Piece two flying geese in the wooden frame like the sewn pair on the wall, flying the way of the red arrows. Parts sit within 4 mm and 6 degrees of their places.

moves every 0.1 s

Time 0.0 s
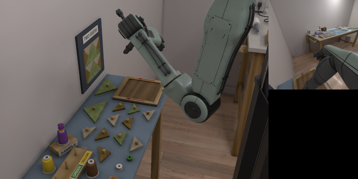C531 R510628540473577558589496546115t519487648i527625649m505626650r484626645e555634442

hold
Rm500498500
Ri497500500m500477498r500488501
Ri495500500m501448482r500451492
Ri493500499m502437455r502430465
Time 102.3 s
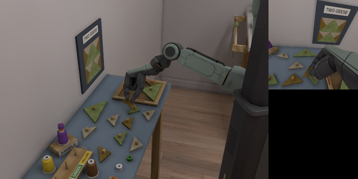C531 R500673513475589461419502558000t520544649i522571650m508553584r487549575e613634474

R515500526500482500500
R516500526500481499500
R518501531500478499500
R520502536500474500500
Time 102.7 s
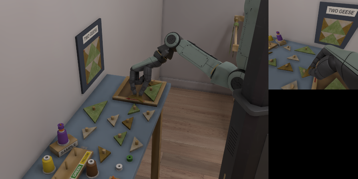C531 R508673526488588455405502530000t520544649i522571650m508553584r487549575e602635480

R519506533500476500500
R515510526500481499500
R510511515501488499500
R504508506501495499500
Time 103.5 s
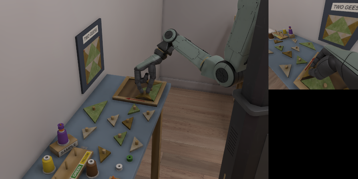C531 R515678536500589454400502505000t520544649i522571650m508553584r487549575e593634494

R502501501500494500500
R502504501
R501508500500499500500
R500509500
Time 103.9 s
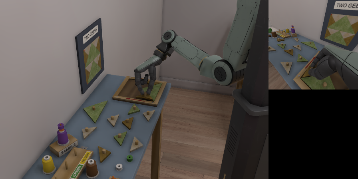C531 R515680536502589454400502500000t520544649i522571650m508553584r487549575e592634496

R500507500
R501504500
R502503499
hold
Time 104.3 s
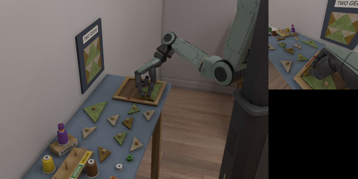C531 R516682536502589454400502500000t520544649i522571650m508553584r487549575e592634495

R501500499
hold
hold
Rt501503499i500497499m500500499
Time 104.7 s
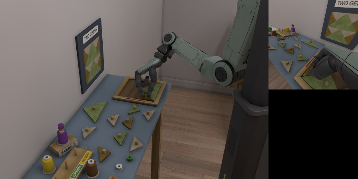C531 R516682536502589454400502500000t520544649i522571650m508553584r487549575e592634495

Rt500501500i500499500m500500499
R500501500t500499500i500501500m500500501
Rm500500501
Rt500499500i500501500
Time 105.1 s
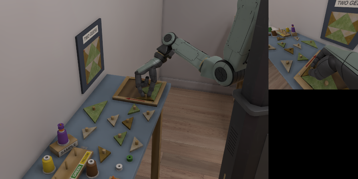C531 R516683536502589454400502500001t520542649i522572651m508553585r487549575e592634495

Rt500499500i500501500
Rt500497500i500503500
Rt500493500i499506500m500500501r500500502
Rt500494500i499504500m500500502r500500503
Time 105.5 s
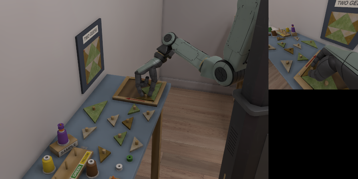C531 R516683536502589454400502500008t519537649i521576651m508553585r487549576e592634495

Rm500500503r500500504
hold
Rm500500502r500500502
R500499500m500500502
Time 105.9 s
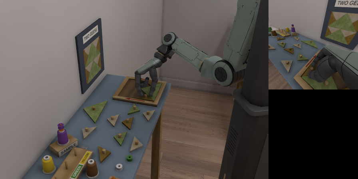C531 R516683536502589454400502500010t519535649i521577651m508553588r487549579e592634495

R500494500
R500489499500499500500
R500485495500497500500t500501500
R499484489500494500500
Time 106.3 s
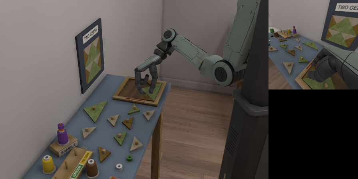C531 R516678535503589454400502498010t519535649i521577651m508553589r487549580e592634495

R499489478500487500500
R499496468500481500500
R498500460500477500500
R498502456500474500500
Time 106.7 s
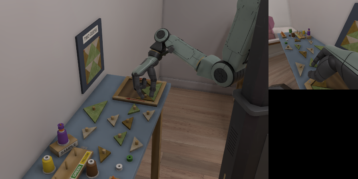C531 R516676519517589458406502467010t519536649i521577651m508553589r487549580e591634494

R498507459500476500500
R498511466500480500500
R499510477500487500500
R500507488500493500500
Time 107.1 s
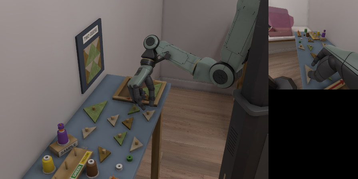C531 R516679507527590465417503444010t519536649i521577651m508553589r487549580e588634493

R500503495
R500501499
hold
hold
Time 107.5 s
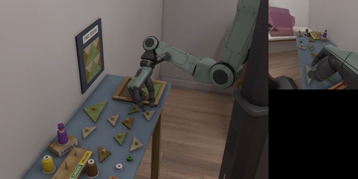C531 R516680506528590465418503443010t519536649i521577651m508553589r487549580e588634492

R500507500
R500513499
R500512499
R500507500
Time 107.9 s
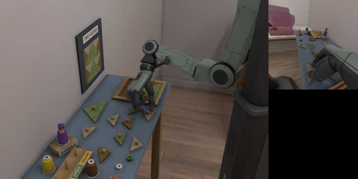C531 R516685506528589465418503443010t519536649i521577651m508553589r487549580e588634492

R500503500
hold
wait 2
Rt500505500i500495500
Rt500506500i501494500
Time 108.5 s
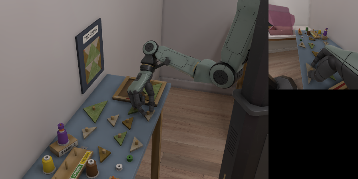C531 R516685506528589465418503443009t519536649i521577651m508553589r487549580e588634492

Rt500506500i501493500
Rt500503499i500497499
Rt500504499i500495499m500500498r500500498
Rt500505499m500500496r500500497
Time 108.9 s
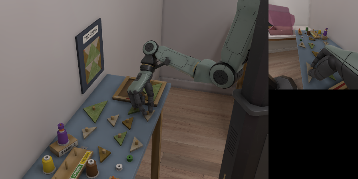C531 R516685506528589465418503443001t520542649i521571650m508553589r487549579e588634492

R500497501t500504499r500500496
R500492501m500500497
R500486500
R500481500m500500498r500501499
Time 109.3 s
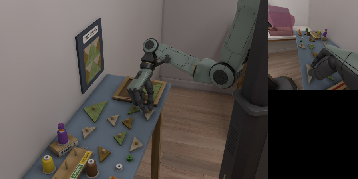C531 R516683506528590465418503443000t520542649i521570651m508553585r487549575e588634492

R500484500
R500492500
hold
hold
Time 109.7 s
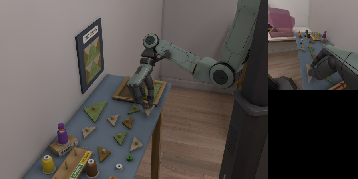C531 R516677506528590465418503443000t520542649i521570651m508553584r487550575e588634492

R499496502499502500500
R497491505499505500500
R495489511500512500500
R494491517500519500500
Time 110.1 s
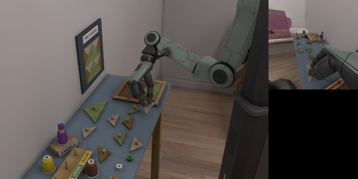C531 R514674508524589462413503451000t520542649i521570651m508553584r487550575e589634493

R493495521500526500500
R494498523500530500500
R495500524500532501500
R496501523500534501500
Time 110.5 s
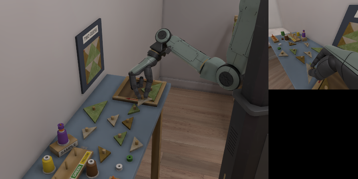C531 R510673518505589455400502493000t520542649i521570651m508553584r487550575e595635488

R496501521500534500500
R497501520500534500500
R497501518501534501500
R497500515501534501500
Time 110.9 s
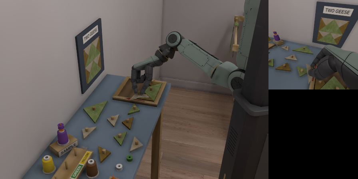C531 R508673528481589458410502544000t520542649i521570651m508553584r487550575e604635478

R497500511501531500500
R497501509501529500500
R497501507501526501500
R498500504501524501500
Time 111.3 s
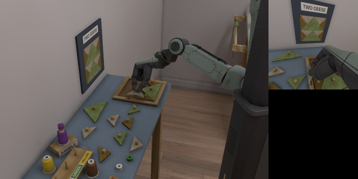C531 R506673533465589470438502578000t520542649i521570651m508553584r487550575e612634472

R499501503501522500500
R498500502501521500500
R499500501500521500500
R499500501500521500500
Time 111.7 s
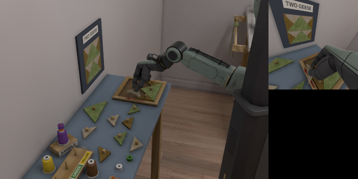C531 R505673534457589484467501594000t520542649i521570651m508553584r487550575e617634472

R499501502501522500500
R500501502501523500500
R502500502500524500500
R503500503500526500500
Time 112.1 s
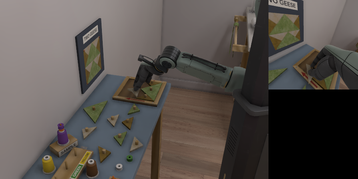C531 R505673536453588500501500600000t520542649i521570651m508553584r487550575e616634476

R504500505500530500500
R505500506500532500500
R507501507500533500500
R508505507500531499500
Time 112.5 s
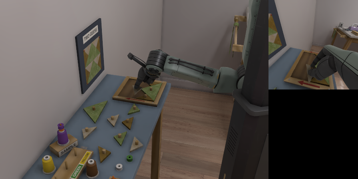C531 R508673539458588523547500588000t520542649i521570651m508553584r487550575e605635481

R507510506500526499500
R506512504500519499500
R505510503500512499500
R504507502499506499500
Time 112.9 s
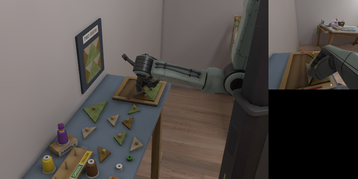C531 R511677542466588534570499571000t520542649i521570651m508553584r487550575e595635482

hold
hold
R500500500500500500500
hold
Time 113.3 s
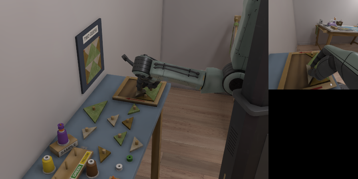C531 R511678542468588535573499568000t520542649i521570651m508553584r487550575e594635483

hold
R501501499
R502502499
R502505499
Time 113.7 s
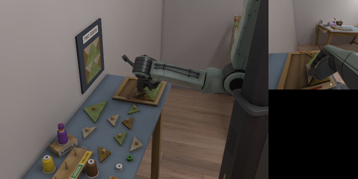C531 R512678542468588535573499568000t520542649i521570651m508553584r487550575e595635482

R501508500
R500508500
R500508500
R501505499
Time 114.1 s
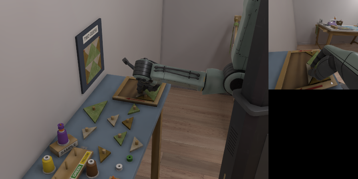C531 R512682542468588535573499569000t520542649i521570651m508553584r487550575e595635482

R503502498
hold
hold
hold
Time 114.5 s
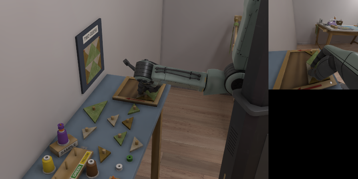C531 R513683541468588535573499569000t520542649i521570651m508553584r487550575e596635482

hold
hold
Rt500502499
R500500500t500501500i500499500
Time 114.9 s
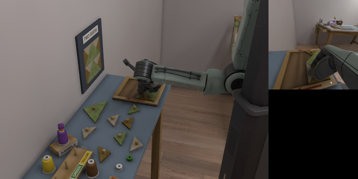C531 R513683541468588535573499569000t520542649i521570651m508553584r487550575e596635482

R500501500t500499500i500501500
hold
Rt500499500i500501500
Rt500499500i500502500
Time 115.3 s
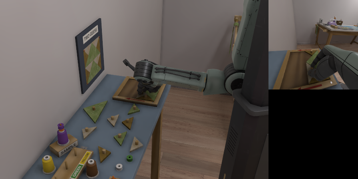C531 R513683541468588535573499569002t519541649i521571651m508553584r487550575e596635482

Rt500497500i499503500
Rt500495500i499506500m500500502r500500502
Rm500500503r500499503
Ri500503500m500499504r500499504
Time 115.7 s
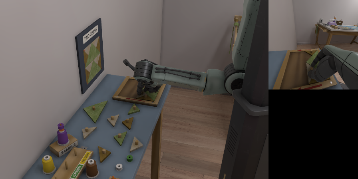C531 R513683541468588535573499569009t519536649i521576651m508553585r487549576e596635482

Rm500500503
Rm500500502r500500502
R500499500m500500502
R500494500
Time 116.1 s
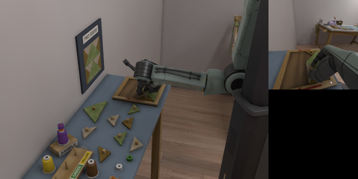C531 R513683541468588535573499569010t519536649i521577651m508552589r487549579e596635482

R500488500500499500500
R500484496500498500500
R500483490500497500500
R498489478500493500500
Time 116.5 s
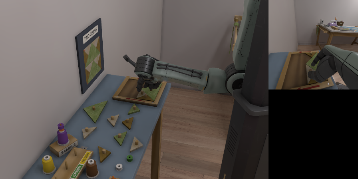C531 R513676539467588534571500571010t519536649i521577651m508552590r487549580e597635482

R497496467499490500500
R497500456499486500500
R496500449499483500500
R497501446499482500500
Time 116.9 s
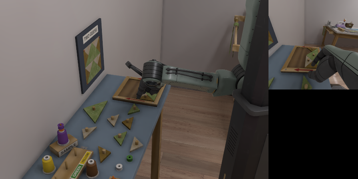C531 R511675520461588526555500583010t519536649i521577651m508552590r487549580e605635481

R496501445498482500500
R495500444498482500500
R495501444498482499500
R495501444498482499500
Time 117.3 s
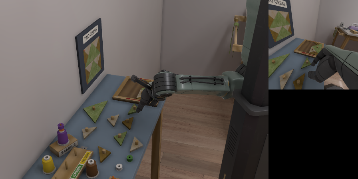C531 R509675498456589516534500594010t519536649i521577651m508552590r487549580e609635484

R495500444498482500500
R495501445498482500500
R495503448498482499500
R495507454498484499500
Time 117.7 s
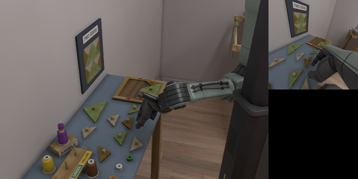C531 R507676471455589501505501600010t519536649i521577651m508552590r487549580e607635485

R496511463498488499500
R497511475499492499500
R499508487499495500500
R500504495
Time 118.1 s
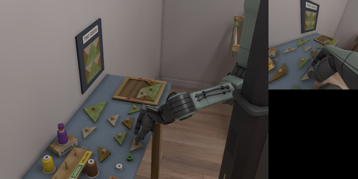C531 R505680459456590495492502600010t519536649i521577651m508552590r487549580e605635484

R500501499
hold
hold
R499507500
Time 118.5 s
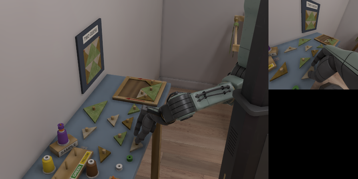C531 R505681458456589494491503600010t519536649i521577651m508552590r487549580e605635484

R499514500
R499512500
R500507500
hold
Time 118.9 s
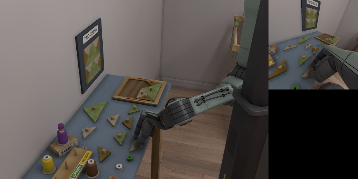C531 R505685458456589494491503600010t519536649i521577651m508552590r487549580e605635484

hold
hold
Rt500504500i500494500
Rt500506500i500493500
Rt500506500i501492500
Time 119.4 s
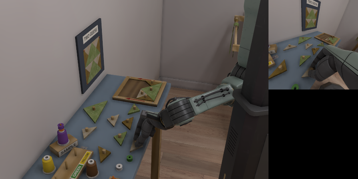C531 R505685458456589494491503600004t519539649i521573651m508552590r487549580e605635484

Rt500505500
Rt500503499i501495498m500500499
Ri501495498m500500497r500500498
R500497500t501505499i501494499m500500496r500500496
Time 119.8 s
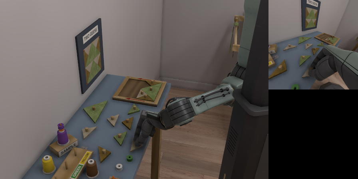C531 R505685458456589494491503600000t519541649i522569650m508552588r487549578e605635484

R500492500
R500486500m500500497r500500497
R500482500t500504499
R500484500i500496499
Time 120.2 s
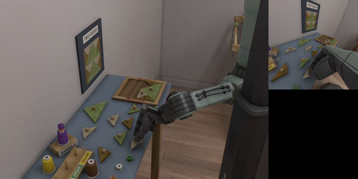C531 R505678458456589493491503600000t519541649i522568651m508552584r487549575e605635484

R500492500t500503499m500500501r500500501
Rt501503499
Ri501497499m500500502r500500502
hold
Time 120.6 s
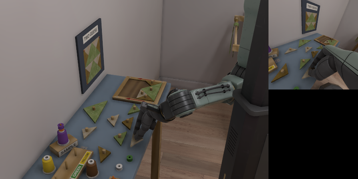C531 R505677458456589494491503600000t519541649i522568651m508552585r487549576e605635484

R500497501m500500502
R499493504t500503499i500497499r500500501
R497490512
R495490522500501500500r500500501
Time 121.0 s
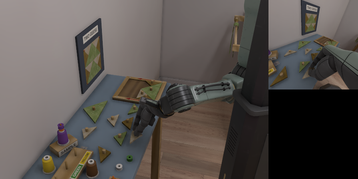C531 R504675461456589493491503600000t519541649i522569651m508552587r487549577e605635484

R495493534500502500500t501504499i501496499
R495497544501502501500t501505499i501495499m500500499r500500499
R496499551501502501500m500500498r500500498
R497500553501503501500
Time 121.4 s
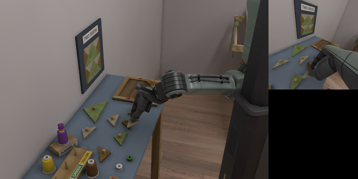C531 R502673479456589494494503600000t520542649i522569651m508552586r487549577e611635486

R498500554t500504499i500496498m500500498
R500500553501502501500m500500499
R502500552501503501500t501503499m500500501
R503500551t501504499i501495499
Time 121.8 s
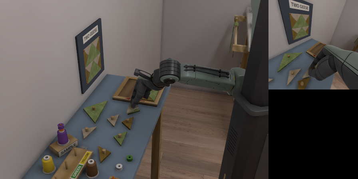C531 R502673503455589496497503600000t519541649i522569651m508552585r487549576e617634483

R505500551502502500500t501505499m499500500
R507500551502503501500m500500499r500500499
R509501550501503501500m500500498
R511501551
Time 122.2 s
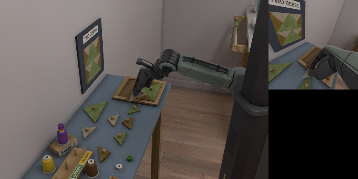C531 R505673528454589497500503600000t520542649i522569651m508552584r487549575e618634478

R513500551502502500500t501504499
R515500551502503500500i500496499
R516501550501503501500t500503499m500500501r500500501
R517502548501503501500i500497499m500500502
